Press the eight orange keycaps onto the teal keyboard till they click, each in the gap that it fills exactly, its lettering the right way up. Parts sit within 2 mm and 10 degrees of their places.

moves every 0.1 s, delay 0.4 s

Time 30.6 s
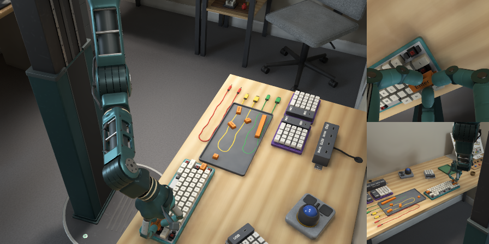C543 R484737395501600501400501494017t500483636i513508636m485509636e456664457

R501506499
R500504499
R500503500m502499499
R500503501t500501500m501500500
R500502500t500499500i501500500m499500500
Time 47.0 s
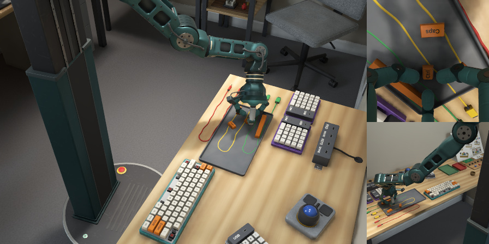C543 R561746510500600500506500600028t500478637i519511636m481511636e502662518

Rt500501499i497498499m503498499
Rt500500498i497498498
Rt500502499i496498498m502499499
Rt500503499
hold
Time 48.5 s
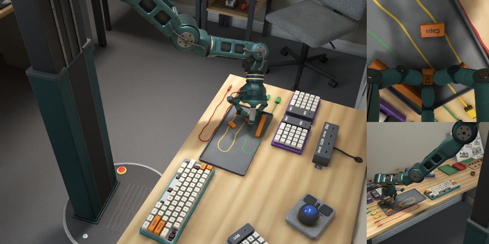C543 R560743510500600500506500600016t500483637i515509637m488507635e500664518

R453495456500480500500
R451498455500480500500
R451500455500482500500
R452500455500484500500
R452500455499485500500
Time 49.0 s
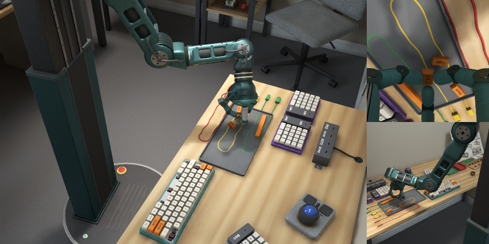C543 R545735496500600500482500598016t500483637i515509637m488507635e476678511

R453501456499486500500
R456501459499488501500
R460502463499490501500
R470503472499493500500
R480504481499495500500
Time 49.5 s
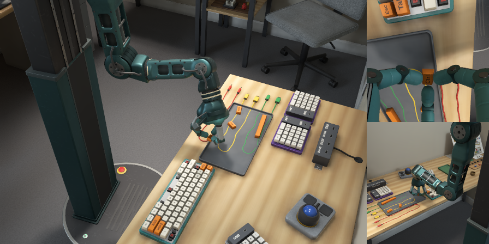C543 R519735472500600501454499589016t500483637i515509637m488507635e449682509

R490502491
hold
R500500500
hold
R500501499
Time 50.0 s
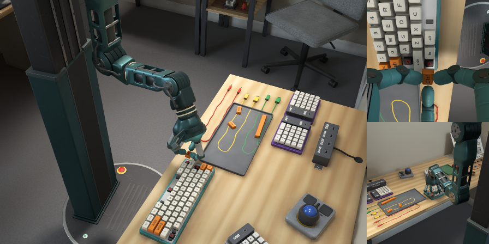C543 R505736459500600500444500583016t500483637i515509637m488507635e443682513

R500505500500498500500
R499510500501496500500
R499510500501496500500
R500508500t500501499i498498498
R500505500t500501500i499499500
R500504500t500499500i501500500
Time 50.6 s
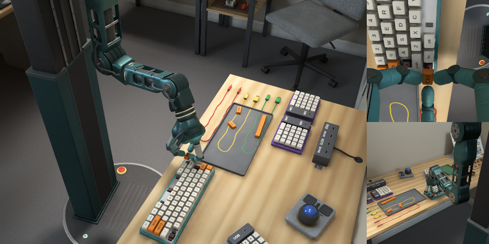C543 R505738459500600500441500581016t500483637i515509637m488507635e442682513

R500503500t500499500i502501500m499501500
R500502500t500497500i502501500m498501500
R500501500t500496500i504502500m494504501
Rt500496500
Rm495503501
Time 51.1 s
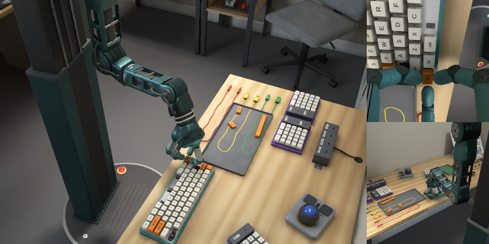C543 R505741459500600501440499580017t500482637i516509637m488507635e442682513

hold
hold
R500495500
R502489502499500500500
R508486509
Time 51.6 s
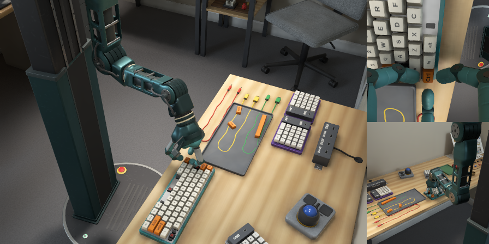C543 R505742459500600501440500580028t500478637i519511637m481511636e442682513

R516487519
R528490531
R538495540500501500500
R542499545501502500500
R543500546501503500500
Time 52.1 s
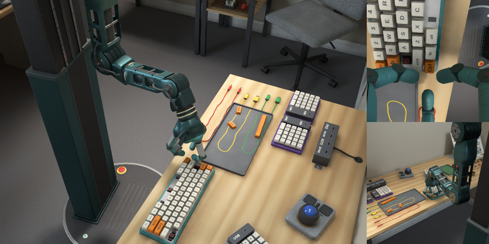C543 R508737463500600499440500580028t500477637i519511637m481511636e442682513

R542500545501504500500
R541500545500505500500
R538502542500505500500
R533504537501505500500
R524506527501504500500
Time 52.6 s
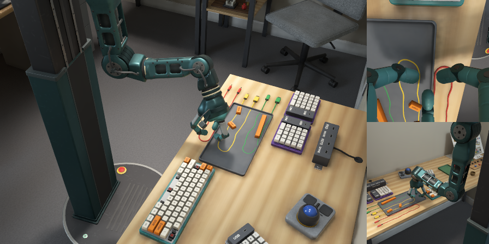C543 R529736486500600500443500582028t500477637i519511637m481511636e454682509

R516506517501503500500
R508504508
hold
R499500500500500499500
hold
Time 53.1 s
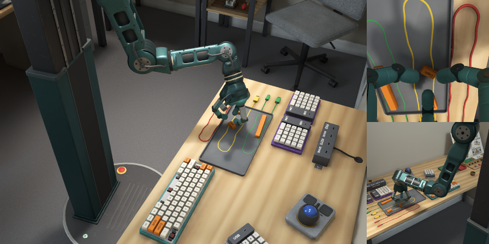C543 R545738503499600500450500587028t500477637i519511637m481511636e471679512

hold
R500511499
R499522499
R499523500
R499517500t500501500i499500500
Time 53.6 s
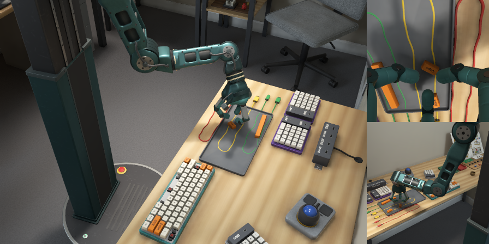C543 R545738503500600500451500587028t500477637i519511637m481511636e471679512

R500511500t500503499i497498498m503498499
R500506500t500503500i498499500m502499500
Rt500505500i496497500m504498500
Rm504498500
Rt500504500i496498500m504498500
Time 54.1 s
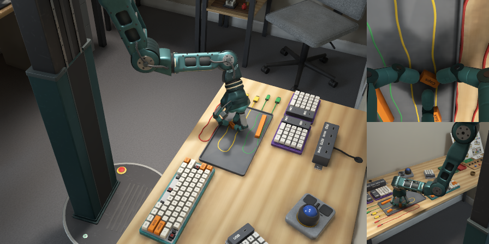C543 R545748503500600500451500587027t500478637i519511637m481511636e471679512

Rt500504500i496498500m504498500
Rt500500499i497498498m502499499
Rm502499498
hold
hold
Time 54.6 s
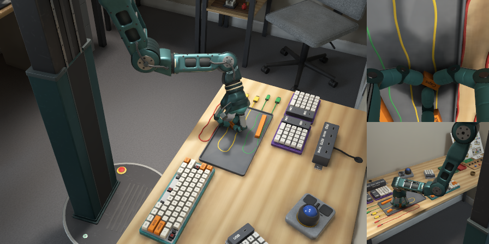C543 R545748503500600500451500587018t500484637i515509637m485509637e472679512

hold
hold
hold
hold
hold
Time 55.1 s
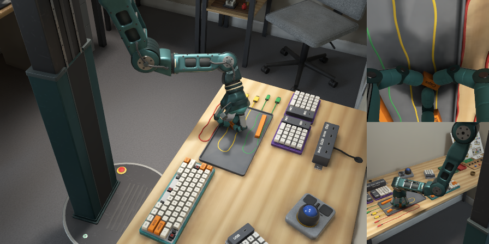C543 R545748503500600500451500587019t500483636i515509637m484509636e471679512

hold
R500498500
R500494500
R500487500
R499481499
R494477492501504500500
R488477481500509500500
R479482465500517500500
R470490453500524501500
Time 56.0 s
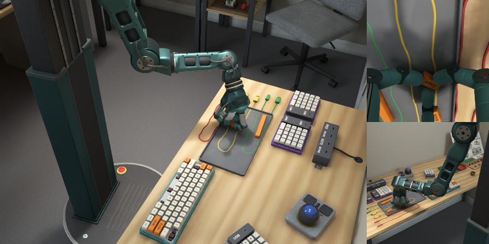C543 R545744503500600500451500587019t500483636i515509637m484509636e470679512

R466496447500528501500
R465499446500529501500
R465500446499530500500
R466501447499530500500
R469501450499528501500
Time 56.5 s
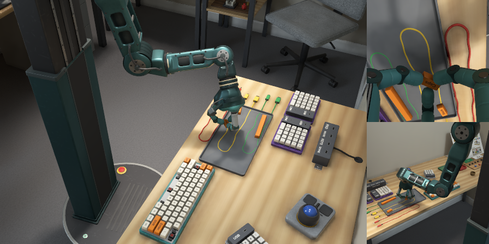C543 R534735487500600501477499597019t500483636i515509637m484509636e464681508

R472502455499525501500
R479503466499519501500
R486504478500512501500
R494502489499506500500
R498500496499502500500
